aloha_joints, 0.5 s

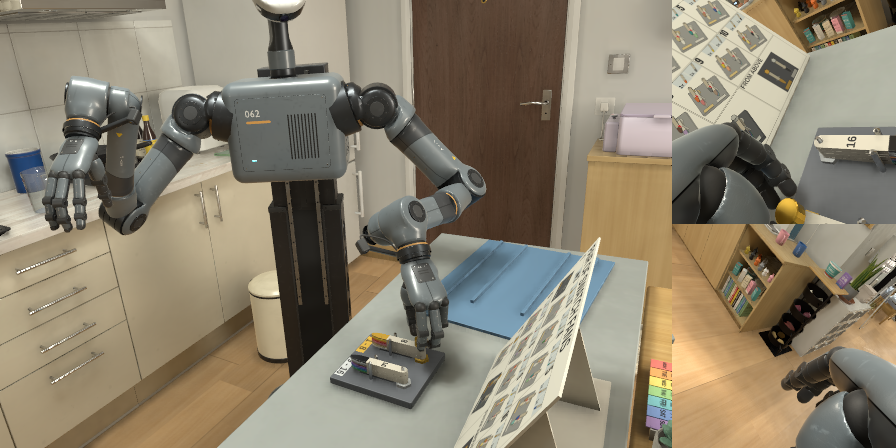R joints 19 38 9 138 41 -115 29, 480 -301 325, 0 1 -100, 100 0 0, 96, tips 17 -13 122, 29 106 123, 6 107 125, -18 107 121. L joints -1 46 -25 121 9 -76 62, 506 289 66, 0 -1 -100, -94 -35 0, 30, tips 17 -24 123, 26 -71 125, 6 -70 124, -13 -40 66. Torso joints 706. Base. Camera 1338 241 596, -93 -10 -34, -8 99 -7
[-0.022, 0.802, -0.429, 2.118, 0.149, -1.321, 1.074, 0.32, 0.017, -0.024, 0.123, 0.026, -0.071, 0.125, 0.006, -0.070, 0.124, -0.013, -0.040, 0.066, 0.337, 0.670, 0.152, 2.401, 0.715, -2.001, 0.503, 1.00, 0.017, -0.013, 0.122, 0.029, 0.106, 0.123, 0.006, 0.107, 0.125, -0.018, 0.107, 0.121, 0.706, 0.000, 0.000, 0.000]

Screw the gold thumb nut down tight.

[0.205, 0.426, -0.464, 1.839, -0.177, -1.955, 1.705, 0.32, 0.017, -0.024, 0.123, 0.026, -0.071, 0.125, 0.006, -0.071, 0.125, -0.013, -0.040, 0.066, 0.339, 0.670, 0.152, 2.401, 0.716, -2.003, 0.504, 1.00, 0.017, -0.013, 0.122, 0.029, 0.106, 0.124, 0.006, 0.107, 0.125, -0.018, 0.107, 0.121, 0.706, 0.000, 0.000, 0.000]
